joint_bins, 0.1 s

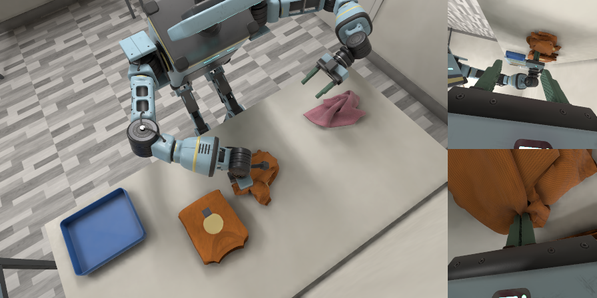R joints 131 28 -105 81 -81 80 -29, 598 -163 33, -1 1 -100, 98 -18 -1, 2. L joints 128 73 -90 107 146 -63 113, 480 234 190, 1 -87 -50, 100 1 0, 70. Torso joints 304. Base. Camera 867 -329 999, -40 17 -90, 52 85 -7

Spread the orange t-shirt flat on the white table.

130 128 129 128 129 130 128 2 128 128 128 128 128 128 128 162 128 128 128 128
